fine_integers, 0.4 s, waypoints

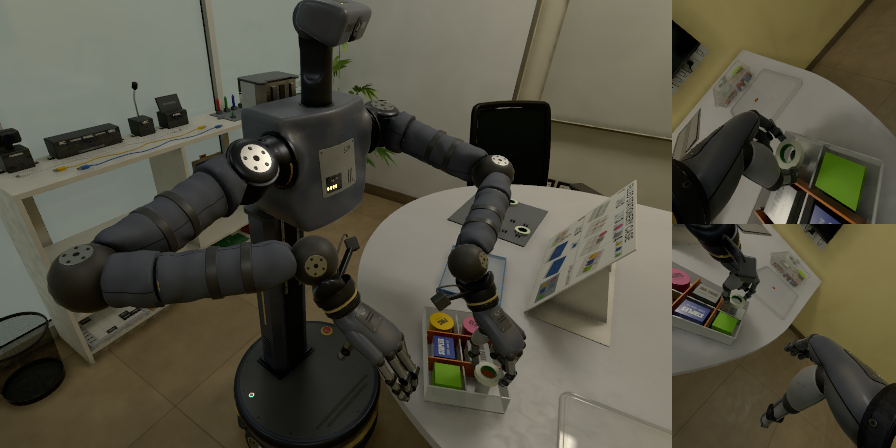R 440 -281 175, 0 0 -100, 97 26 0, 96, tips 15 -12 123, 21 106 124, 4 106 125, -13 107 122, -28 104 102. L 572 -67 73, 1 0 -100, -98 18 -1, 28, tips 15 -17 124, 15 -75 125, 6 -45 63, -10 -42 56, -22 -41 51. Base. Camera 653 -647 705, -55 66 -52, 76 65 2
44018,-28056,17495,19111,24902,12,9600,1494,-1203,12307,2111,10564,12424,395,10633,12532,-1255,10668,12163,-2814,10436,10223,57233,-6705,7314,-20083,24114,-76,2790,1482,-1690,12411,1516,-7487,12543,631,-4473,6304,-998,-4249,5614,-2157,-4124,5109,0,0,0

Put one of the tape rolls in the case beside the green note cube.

44010,-28055,17488,19113,24903,10,9600,1492,-1200,12307,2112,10562,12425,393,10631,12533,-1256,10666,12164,-2815,10434,10224,57245,-6693,6543,-20087,24121,-23,1292,1530,-2946,12232,1637,-6306,12350,632,-4480,6304,-1047,-4202,5664,-2117,-4124,5109,-10,0,-6
